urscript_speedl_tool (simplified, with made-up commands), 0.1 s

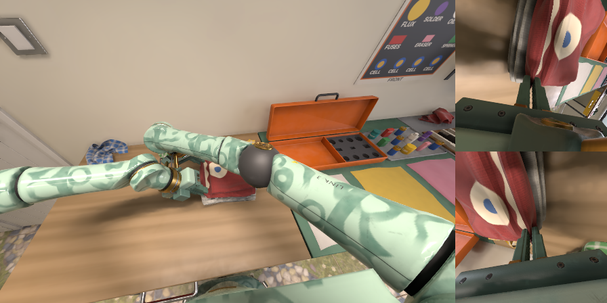R -108 476 380, 39 88 29, -88 44 -16, 6. L -84 474 246, 56 81 19, 80 -58 14, 6. Base. Head -8 48. Camera 1348, 0 74 67, 100 0 0

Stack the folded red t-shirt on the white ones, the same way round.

right: speedl(in_tool([0.006, 0.000, 0.006, 0.00, 0.00, 0.00]), a=5)
right: rq_move(241)
left: speedl(in_tool([-0.004, 0.005, 0.006, 0.00, 0.00, 0.00]), a=5)
left: rq_move(241)
set_base([0.000, 0.000, 0.00])
set_head([0.00, 0.00])
